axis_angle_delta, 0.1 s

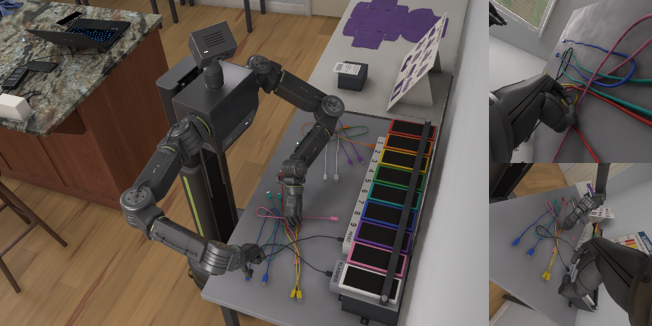R 478 -420 196, 34 7 -94, -21 98 0, 15, tips 14 20 90, 14 59 92, 5 36 63, -8 34 55, -18 33 50. L 414 -111 -1, 27 -2 -96, -20 98 -8, 0, tips 15 -32 91, 16 -42 91, 6 -37 53, -8 -36 47, -18 -35 43. Base. Camera 984 -962 1370, -47 52 -71, 81 57 -11

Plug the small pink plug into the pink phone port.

right position: 0.0 0.0 0.0; gripper: 1.5; thumb: 0.0 0.0 0.0; index: 0.0 0.0 0.0; middle: 0.0 0.0 -0.1; ring: 0.0 0.0 0.0; little: 0.1 0.0 0.0
left position: 0.1 -0.4 1.1; rotation: 0.12 0.13 -0.98 3.6; thumb: 0.2 -1.2 -0.8; index: 0.3 0.8 -0.9; middle: 0.0 0.1 0.4; ring: 0.0 0.1 0.2; little: 0.0 0.0 0.2
base: 0.0 0.0 0.0
